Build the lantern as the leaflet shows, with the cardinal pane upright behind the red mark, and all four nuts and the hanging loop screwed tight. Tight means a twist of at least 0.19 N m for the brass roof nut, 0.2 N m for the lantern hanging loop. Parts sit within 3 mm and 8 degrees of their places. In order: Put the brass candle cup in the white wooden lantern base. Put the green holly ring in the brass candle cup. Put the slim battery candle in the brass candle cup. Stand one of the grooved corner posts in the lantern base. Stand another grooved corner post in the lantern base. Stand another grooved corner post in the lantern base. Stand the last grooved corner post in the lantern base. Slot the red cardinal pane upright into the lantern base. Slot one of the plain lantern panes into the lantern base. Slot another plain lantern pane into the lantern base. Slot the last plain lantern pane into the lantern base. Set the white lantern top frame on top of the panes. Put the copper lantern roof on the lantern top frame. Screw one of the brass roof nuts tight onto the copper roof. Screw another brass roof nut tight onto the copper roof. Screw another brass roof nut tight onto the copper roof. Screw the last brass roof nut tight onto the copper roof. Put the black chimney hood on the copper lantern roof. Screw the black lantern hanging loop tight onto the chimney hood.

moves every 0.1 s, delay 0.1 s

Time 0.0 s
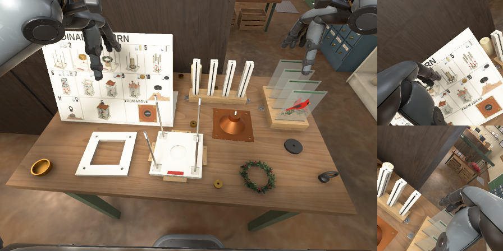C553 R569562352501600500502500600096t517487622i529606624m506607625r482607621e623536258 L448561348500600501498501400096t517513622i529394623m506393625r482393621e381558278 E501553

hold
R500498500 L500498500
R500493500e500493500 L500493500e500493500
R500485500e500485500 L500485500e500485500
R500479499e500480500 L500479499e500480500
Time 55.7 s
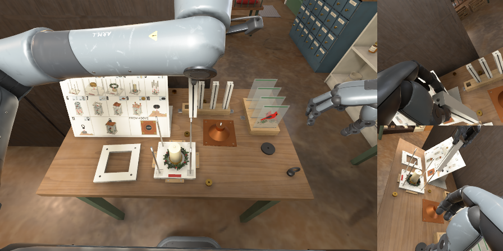C553 R584583313500600501415500552056t517510623i527583625m506583625r487540567e617521217 L501569343500600501524501403008t517471623i525438624m506455564r486457557e418543310 E501553

hold
hold
L499501500500503501500e497497499
Re500500500 L499502500499506502500e495493498
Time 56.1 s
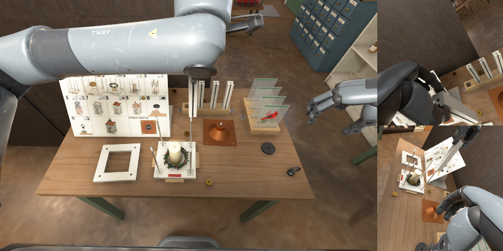C553 R584583313500600501415500552056t517510623i527583625m506583625r487540567e617522217 L501570343499600501522501402008t517471623i525438624m506455564r486457557e418544310 E501553

Lt503481494
L499500499500502500500
hold
L500500500500500500500
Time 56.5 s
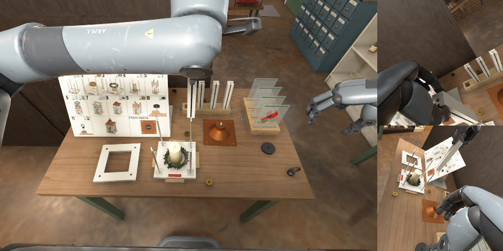C553 R584583313500600501415500552056t517510623i527583625m506583625r487540567e617521217 L501569343498600500519501402008t516471623i525438624m506455564r486457557e417542310 E501553

hold
L501501500e502496500
L501503500500499500500e500491499
L500504500e500493499
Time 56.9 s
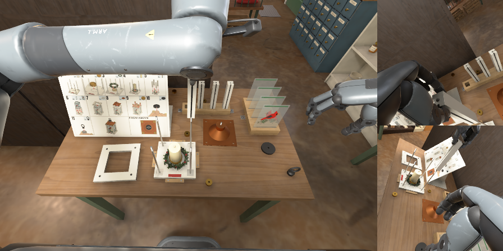C553 R584583313500600501415500552056t517510623i527583625m506583625r487540567e617521217 L501570343498600500520500402008t516471623i525438624m506455564r486457557e417540309 E501553

L500505500e500495499
L500505500e498492498
L500504500e498492498
L500504500e497493498
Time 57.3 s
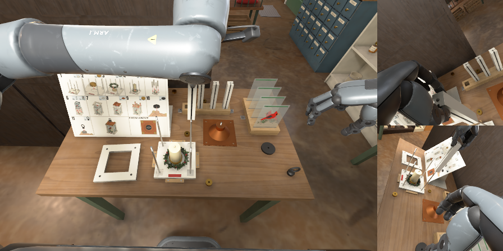C553 R584583313500600501415500552056t517510623i527583625m506583625r487540567e617521217 L501572343498600500520501402008t516471623i525438624m506455564r486457557e416537309 E501553

L500505499e498493498
hold
hold
hold
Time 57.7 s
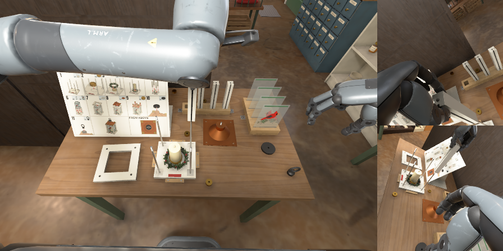C553 R584583313500600501415500552056t517510623i527583625m506583625r487540567e617521217 L501573343498600500520501402008t516471623i525438624m506455564r486457557e416535308 E501553

L501502502500499500500
L502505503
L502508502500499500500
L501511501
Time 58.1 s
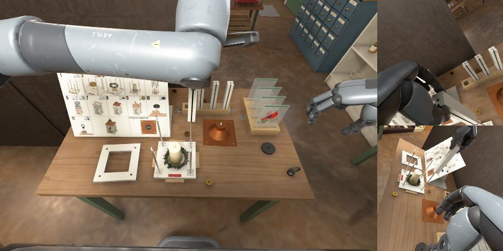C553 R584583313500600501415500552056t517510623i527583625m506583625r487540567e617521217 L502575344498600500521500402008t516471623i525438624m506455564r486457557e417536309 E501553

L500515500
L498520498
L497527497
L498533498501500499500
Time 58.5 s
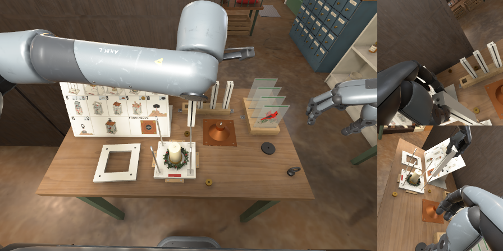C553 R584583313500600501415500552056t517510623i527583625m506583625r487540567e617521217 L501584344498600500521500402008t516471623i525438624m506455564r486457557e416541309 E501553

L499538499
L499541499e500515500
L500542499
L500542500
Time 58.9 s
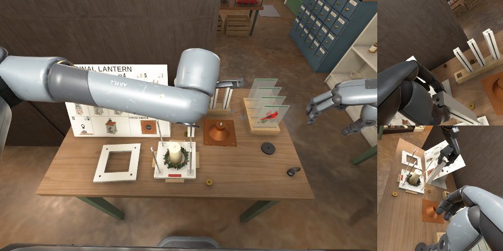C553 R584583313500600501415500552056t517510623i527583625m506583625r487540567e617521217 L501602343499600501521501402008t516471623i525438624m506455564r486457557e416548309 E501553

L500540500
L500535499
L500526499t506482494
L500517500e501505500
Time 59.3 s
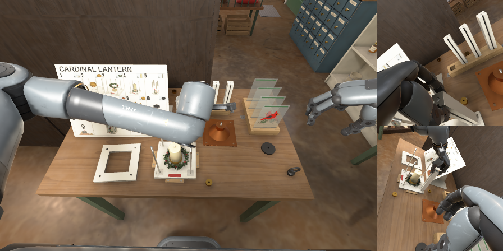C553 R584583313500600501415500552056t517510623i527583625m506583625r487540567e617521217 L501617343499600501521501402008t516471623i525438624m506455564r486457557e416556309 E501553

L501509500
hold
hold
hold
hold
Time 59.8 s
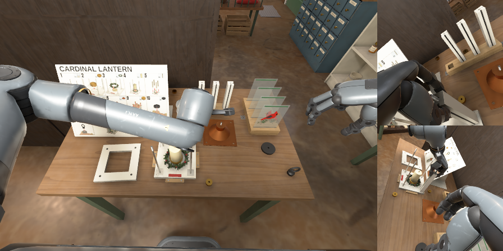C553 R584583313500600501415500552056t517510623i527583625m506583625r487540567e617521217 L501619344499600501521501402008t517471623i525437624m506455564r486457557e417556309 E501553

L500501500499498500500
L500501499500496500500
L501500499500495500500
L501501500500496500500
L500501500500500500500
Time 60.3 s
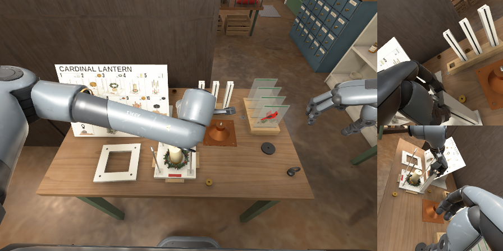C553 R584583313500600501415500552056t517510623i527583625m506583625r487540567e617521217 L501619344499600501527501404008t517471623i525438624m506455564r486457557e418557310 E501553

L500501500499505501500
L500501500499507501500
L500501500500507500500
L501501500500506500500
